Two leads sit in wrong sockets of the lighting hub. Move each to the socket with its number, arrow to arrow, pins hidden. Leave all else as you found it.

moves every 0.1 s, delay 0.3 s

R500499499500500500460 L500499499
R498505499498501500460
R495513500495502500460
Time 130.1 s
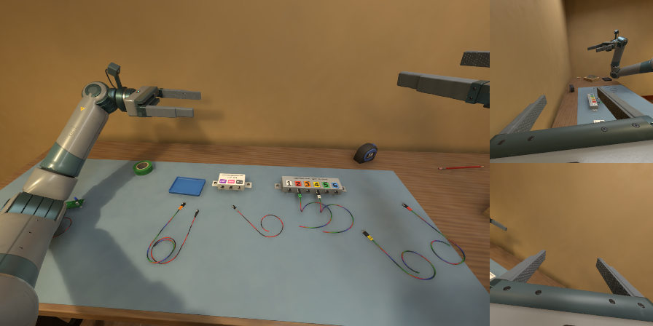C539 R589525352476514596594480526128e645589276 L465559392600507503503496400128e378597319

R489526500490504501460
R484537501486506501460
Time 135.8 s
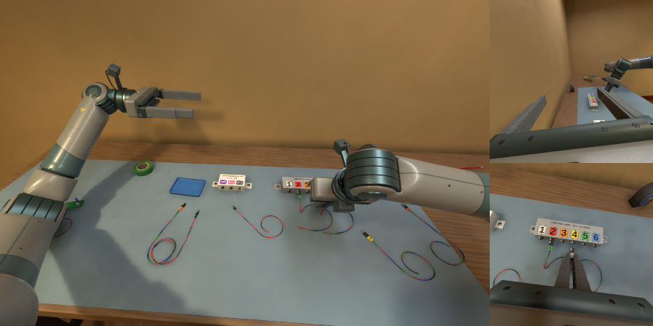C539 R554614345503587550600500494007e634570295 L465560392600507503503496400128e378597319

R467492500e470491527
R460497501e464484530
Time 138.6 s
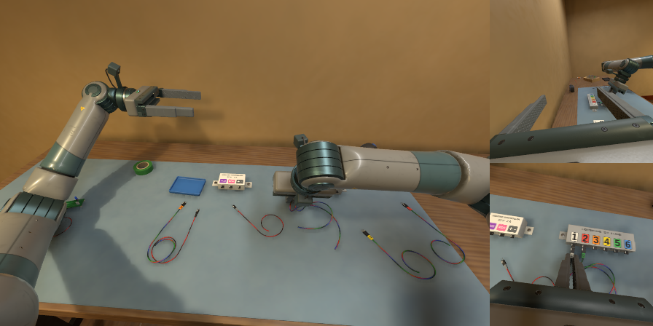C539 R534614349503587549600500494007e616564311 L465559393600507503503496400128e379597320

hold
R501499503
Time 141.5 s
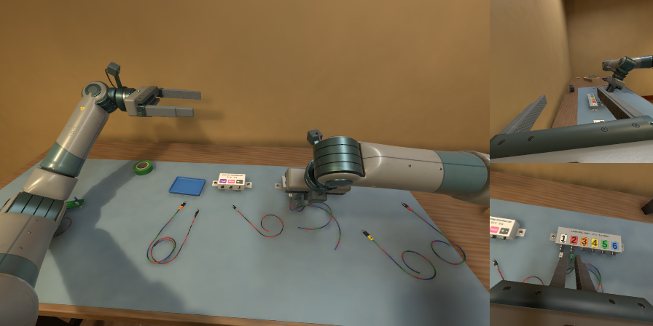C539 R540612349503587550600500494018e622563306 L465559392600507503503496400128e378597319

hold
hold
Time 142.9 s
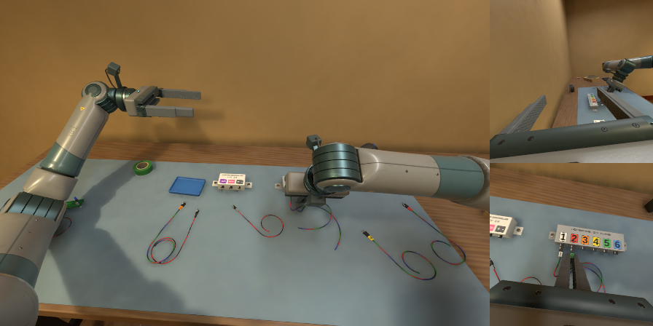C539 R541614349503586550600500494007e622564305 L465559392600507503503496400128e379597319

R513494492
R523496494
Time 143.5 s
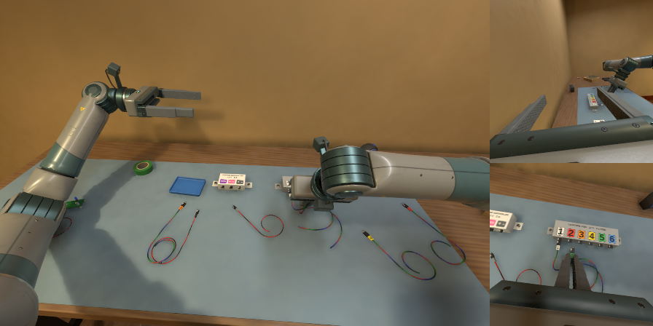C539 R546613344503587550600500494007e629564301 L465559392600507503503496400128e379597319

R525504499
R516505502
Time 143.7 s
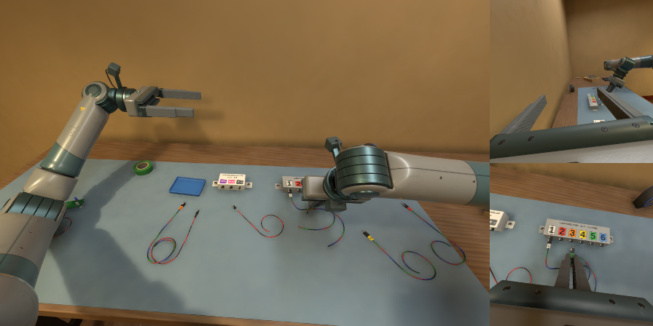C539 R553612344503587550600500494007e635564295 L465559392600507503503496400128e379597319

R508505505
R504502506
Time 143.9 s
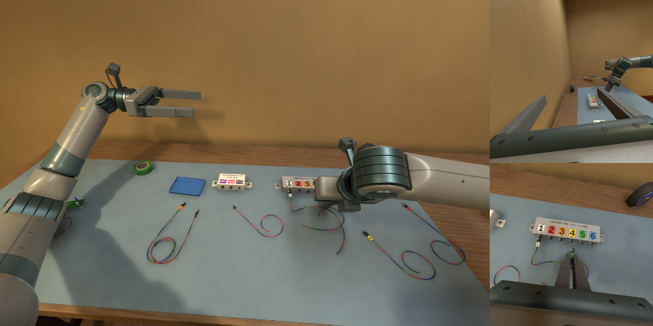C539 R557613344503587550600500494007e637564293 L465559392600507503503496400128e378597319

R501500504
hold
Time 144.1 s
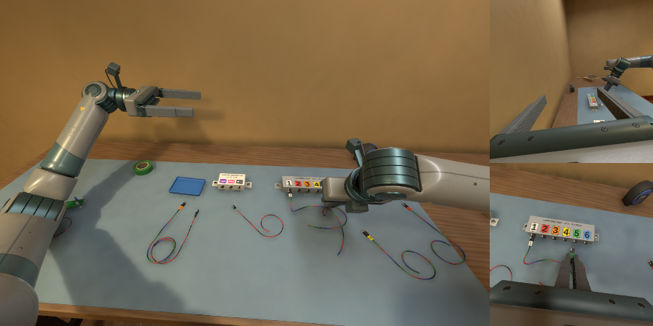C539 R561614344503587550600500494007e641564289 L465559392600507503503496400128e378597319

hold
hold
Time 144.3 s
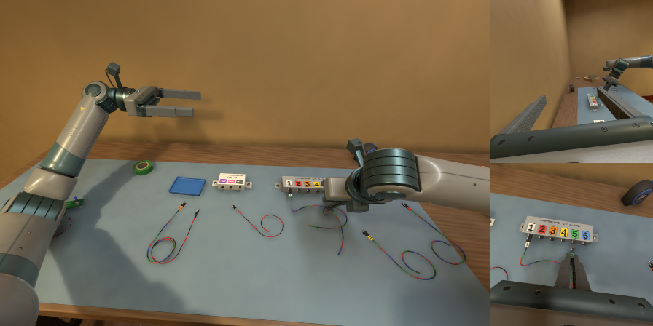C539 R561614345503587550600500494007e641564289 L465559392600507503503496400128e378597319

hold
R500500500
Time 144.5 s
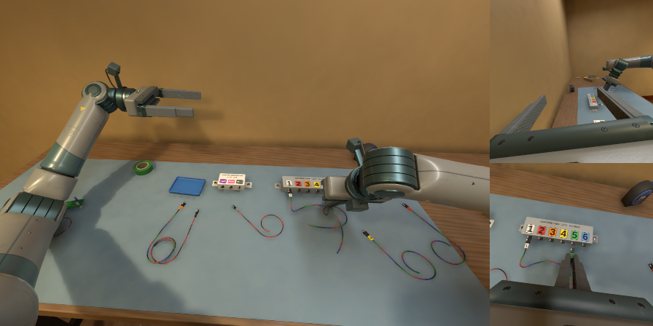C539 R561614346503587550600500494007e641564289 L465559392600507503503496400128e379597319

R501500501
R501499502
R501499502
R501499503
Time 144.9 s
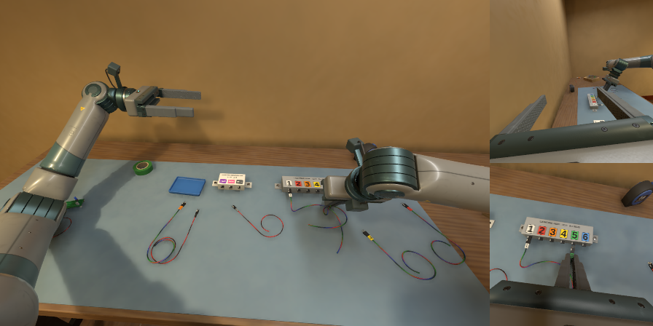C539 R561614346503587550600500494007e640564289 L465559392600507503503496400128e378597319

R501499504
R501499505
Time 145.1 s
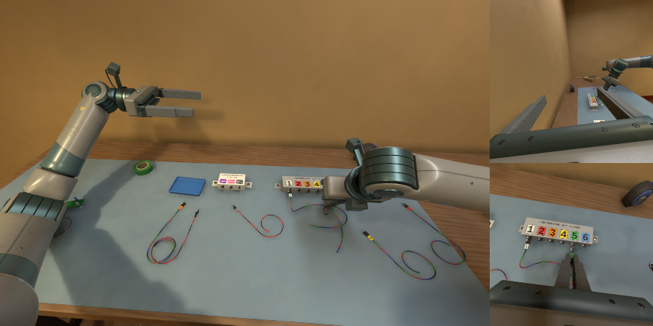C539 R561614346503587550600500494007e640564289 L465559392600507503503496400128e379597319

R501499506
R501499507
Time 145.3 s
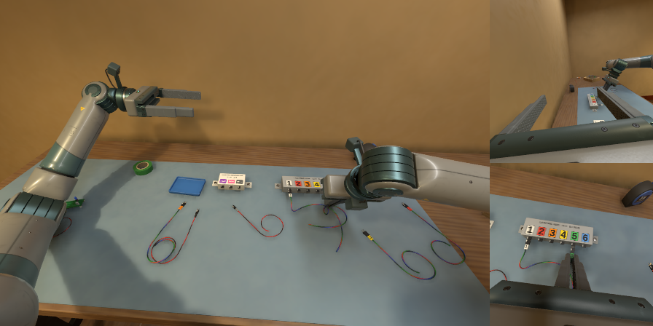C539 R561614347503587550600500494007e640564290 L465559392600507503503496400128e378597319

R501499508
R501499508
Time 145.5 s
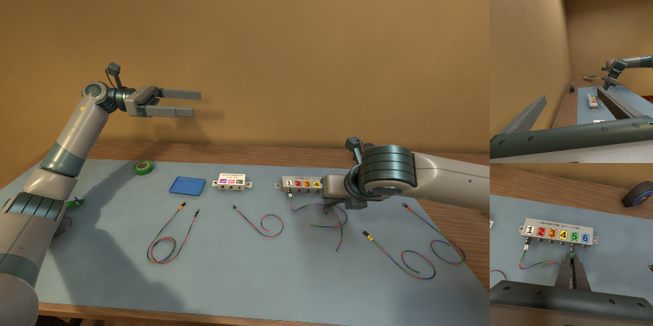C539 R561614347503587549600500494007e640564290 L465559393600507503503496400128e379597320

hold
hold
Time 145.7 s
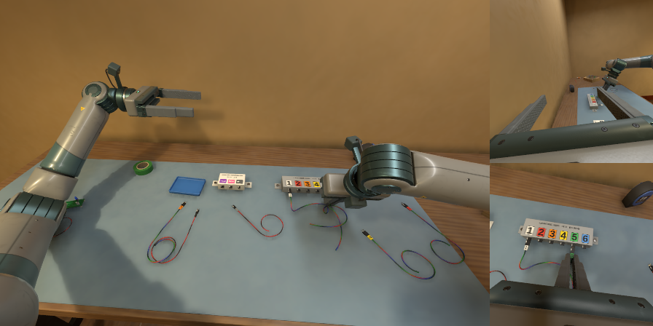C539 R561614348503587549600500494007e640564290 L465559393600507503503496400128e379597320

R501499503
R501499500
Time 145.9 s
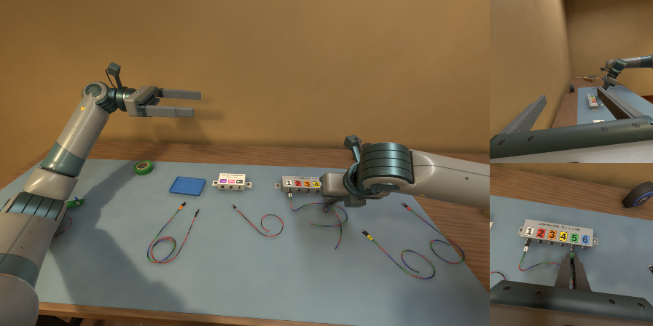C539 R561614348503587549600500494007e640564291 L465559393600507503503496400128e379597320

R500499498
R500499497
R500499498
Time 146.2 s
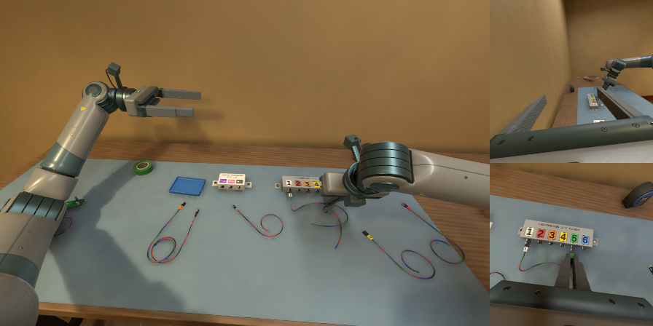C539 R561614348503587549600500494007e640564290 L465559393600507503503496400128e379597320

R500499499
hold
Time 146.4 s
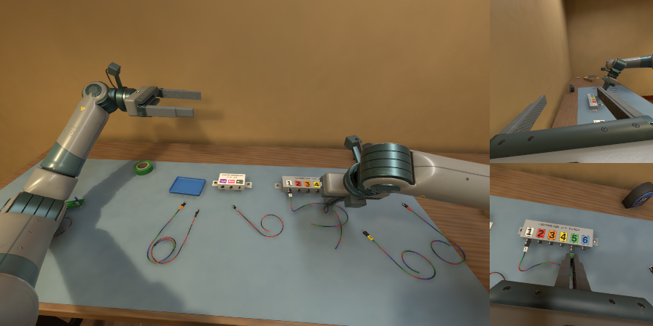C539 R561614348503587550600500494007e640564290 L465559393600507503503496400128e379597319

hold
L500499499
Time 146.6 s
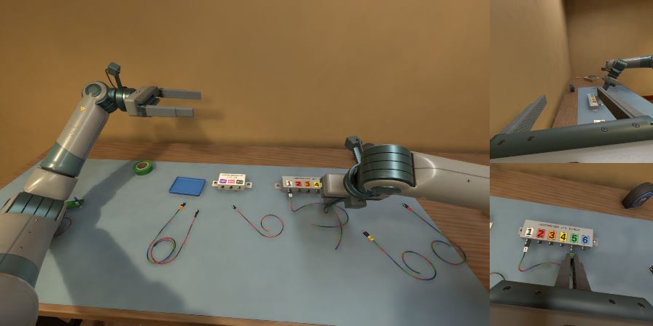C539 R561614348503587550600500494007e640564290 L465559392600507503503496400128e378597319

hold
hold
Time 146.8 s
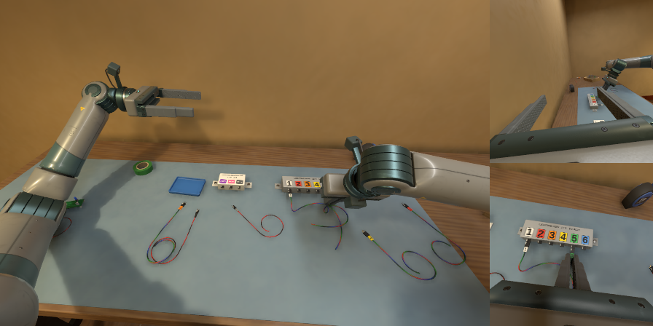C539 R561614348503587550600500494007e640564290 L465559392600507503503496400128e378597319

R500499499500500500521
hold
hold
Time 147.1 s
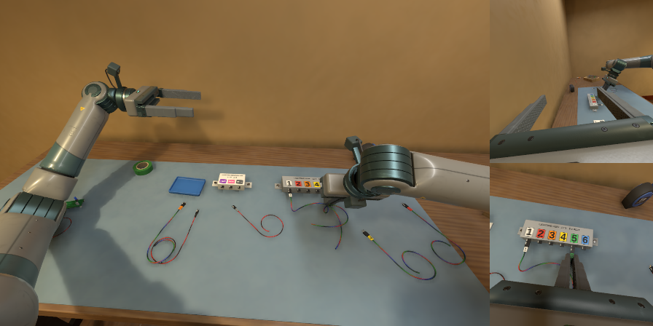C539 R561614348503587550600500494007e640564290 L465559392600507503503496400128e378597319

R501499499
hold
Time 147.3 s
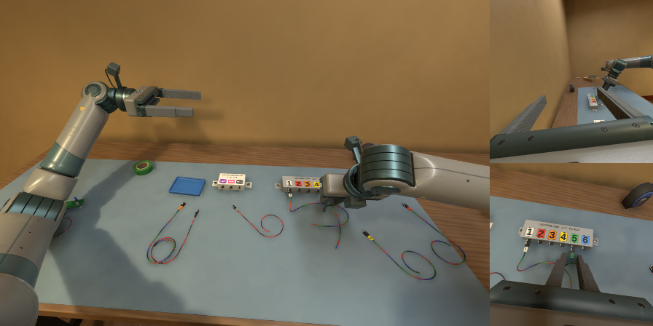C539 R561614348503587550600500494028e640564290 L465559392600507503503496400128e378597319

hold
R501497498 L501499498
R500489498
R501480498
R502472494
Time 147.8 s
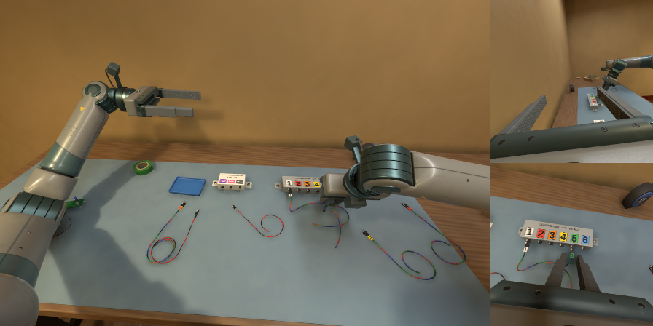C539 R561614348503587550600500494028e640564290 L465559392600507503503496400128e378597319

R505469488499500500500
R509466477496500500500e508474491 Le502499502
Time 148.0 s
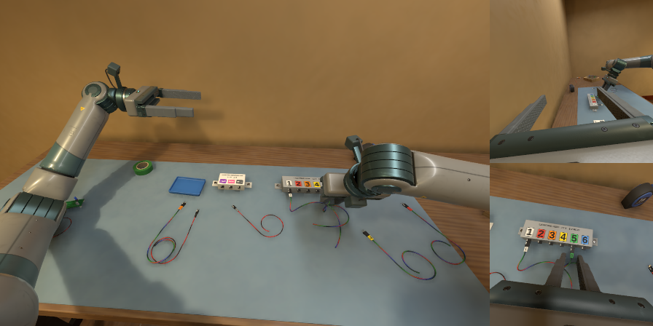C539 R561612348503587550600500494028e640562290 L465559392600507503503496400128e378597319

R513465466492500501500
R516463457490500501500
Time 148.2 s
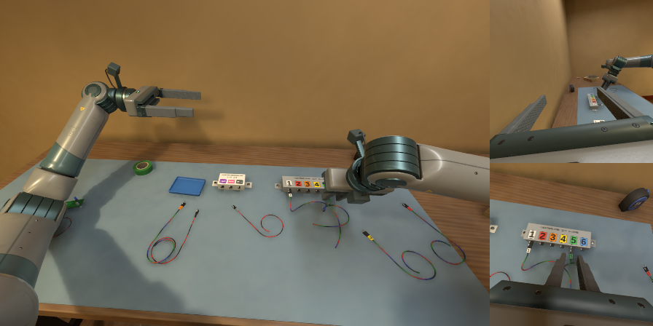C539 R562608347503587550600500494028e641559289 L465559392600507503503496400128e378597319

R517463453489500501500
R515467458491500501500
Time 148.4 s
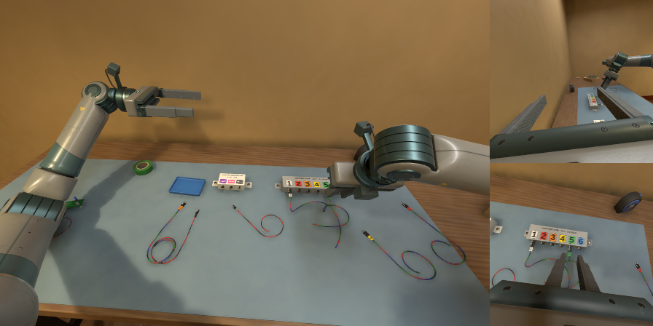C539 R563603344503587549600500494028e641557289 L465559392600507503503496400128e378597319

R512474467492500500500
R508484480
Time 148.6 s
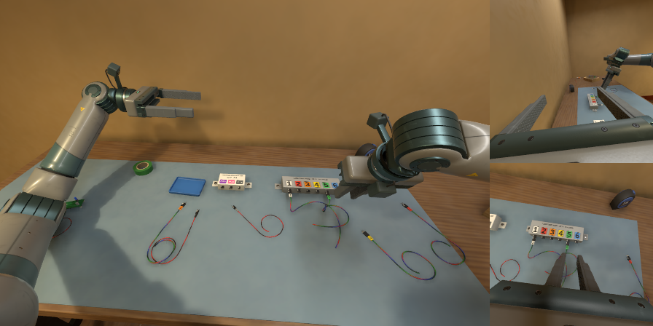C539 R566595335502591542600500494028e645549283 L465559392600507503503496400128e378597319

R504493490
hold
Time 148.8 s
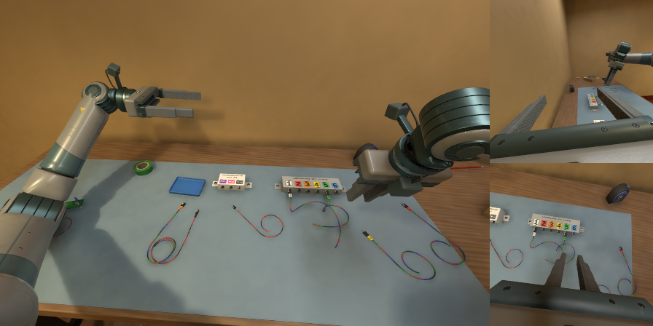C539 R568591330502592539600500494028e646547282 L465559392600507503503496400128e378597319

hold
hold
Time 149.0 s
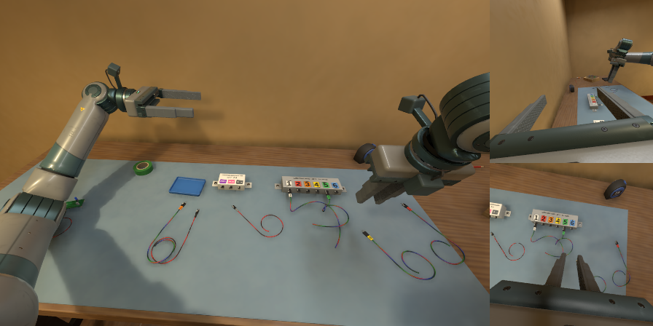C539 R570587325502594535600500494028e648545280 L465559392600507503503496400128e378597319

hold
hold
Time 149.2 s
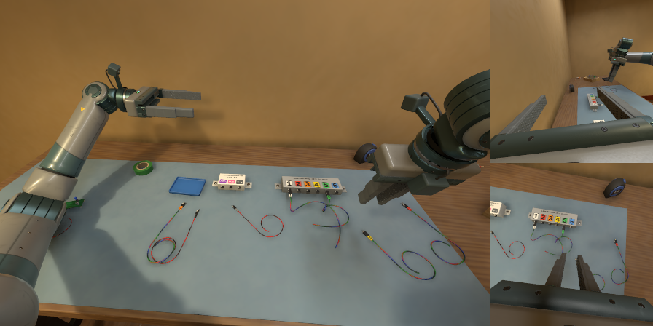C539 R570587325502594535600500494028e648544279 L465559392600507503503496400128e378597319

hold
hold
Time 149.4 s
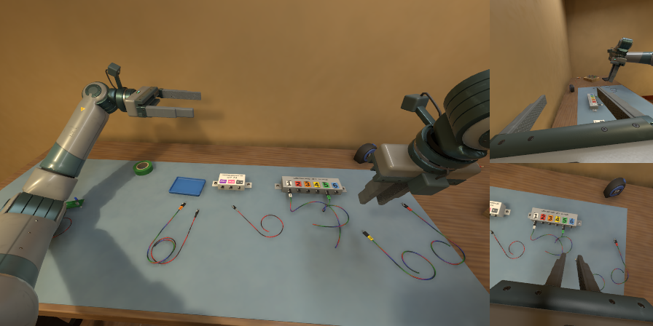C539 R570587325502594534600500494028e648544279 L465559392600507503503496400128e378597319

hold
hold
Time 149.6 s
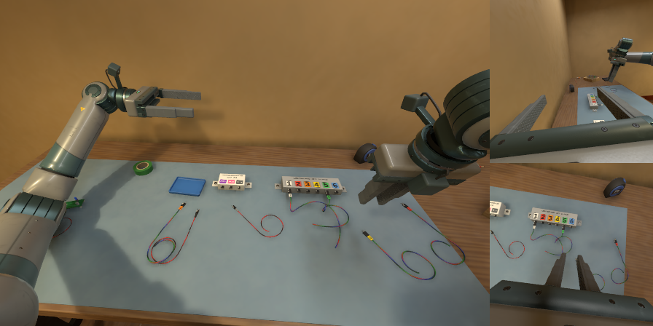C539 R570587325502594534600500494028e648544279 L465559392600507503503496400128e378597319

hold
hold
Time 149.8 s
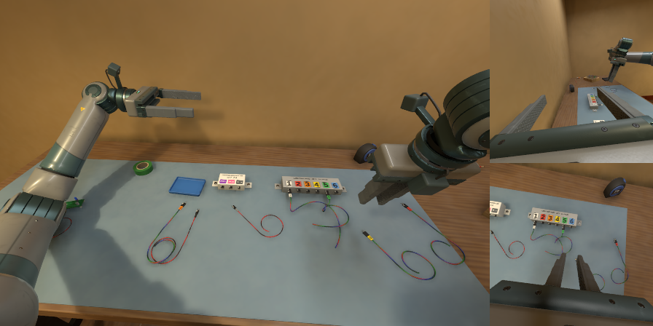C539 R570587325502594534600500494028e648544279 L465559392600507503503496400128e378597319

done
